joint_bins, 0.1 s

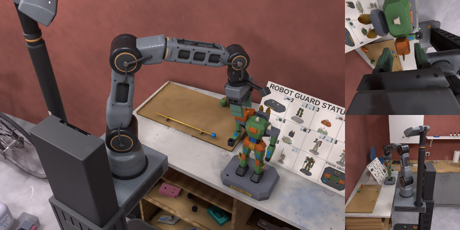R joints 51 3 101 -7 68 -139, 303 -336 328, 0 -18 -98, -100 1 0, 52. Torso joints 580. Base. Camera -615 -714 1121, 62 45 -64, 56 -83 -4

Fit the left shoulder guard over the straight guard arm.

121 129 125 128 130 131 142 128 128 128 128
